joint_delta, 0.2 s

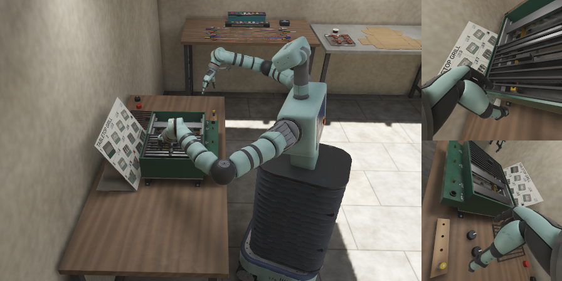R joints 71 60 -42 71 132 -93 -20, 596 -261 212, 0 0 -100, 34 94 0, 61, tips 12 -10 103, 13 89 104, 5 37 63. L joints 54 81 -35 103 100 -72 36, 548 332 211, 0 -1 -100, -94 34 -1, 31, tips 13 -9 105, 12 -69 106, 5 -36 62. Torso joints 221. Base. Camera -110 1389 1176, 31 -74 -59, -92 -39 1

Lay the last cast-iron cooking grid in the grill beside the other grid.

R501498500497500499499499t501500500i500500500m500500500 L501498499497500499499500t500500500i500500500m500500500 B505448564
